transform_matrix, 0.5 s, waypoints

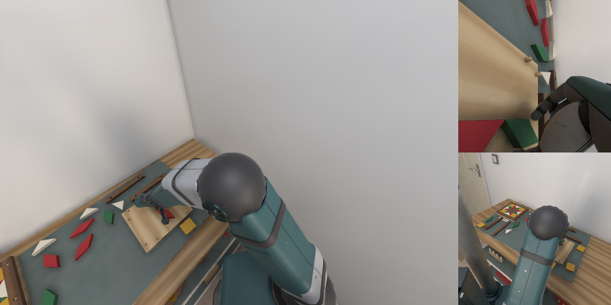R 331 531 44, 49 6 -87, -13 99 0, 31, tips 15 15 124, 15 78 126, 6 43 74. Base. Camera 21 178 680, 71 4 -71, 6 -100 0
matrix: -0.864 -0.126 0.487 0.331 -0.111 0.992 0.061 0.531 -0.491 -0.001 -0.871 0.044; gripper: 0.031; thumb: 0.015 0.015 0.124; index: 0.015 0.078 0.126; middle: 0.006 0.043 0.074
base: 0.000 0.000 0.000

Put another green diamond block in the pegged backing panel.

matrix: -0.808 -0.258 0.530 0.308 -0.215 0.966 0.142 0.603 -0.549 0.001 -0.836 0.077; thumb: 0.015 0.014 0.124
